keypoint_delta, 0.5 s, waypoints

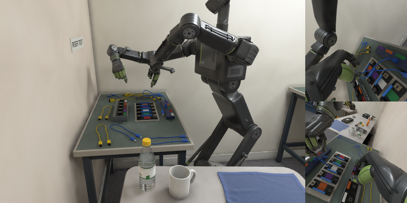R -176 338 1300, 35 94 2, 10 -1 -99, 17, tips 15 25 124, 15 69 126, 6 44 74, -10 40 66, -22 39 60. L -2 364 1291, -31 93 21, -22 14 -97, 22, tips 15 -29 124, 23 -65 126, 7 -65 125, -10 -40 66, -21 -39 60. Base. Camera 553, 0 35 94, 100 1 0

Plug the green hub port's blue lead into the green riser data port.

R500500500500500505501500496t500500500i501500500m500500500r500500500l500500500 L498517505487496501497500499t500500500i500500500m500501500r500500500l500500500 B500500500
